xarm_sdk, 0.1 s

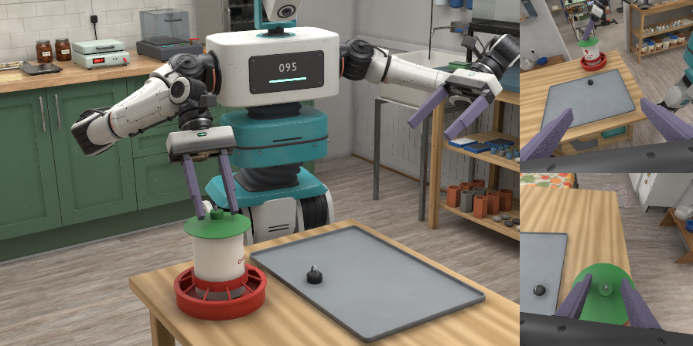R 584 -325 194, 64 1 -76, 1 -100 0, 55. L 466 222 266, 7 -80 -60, -100 -6 -4, 128. Base. Camera 1853 -680 708, -89 31 -32, 34 94 -3
right.set_servo_cartesian([583.9, -324.7, 194.0, 180.0, -40.1, 0.5])
right.set_gripper_position(367)
left.set_servo_cartesian([466.5, 222.2, 265.6, -176.2, -53.0, -89.7])
left.set_gripper_position(850)
base.move(0.0, 0.0, 0.0)

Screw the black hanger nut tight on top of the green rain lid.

right.set_servo_cartesian([583.7, -324.4, 209.7, 178.8, -38.6, 3.8])
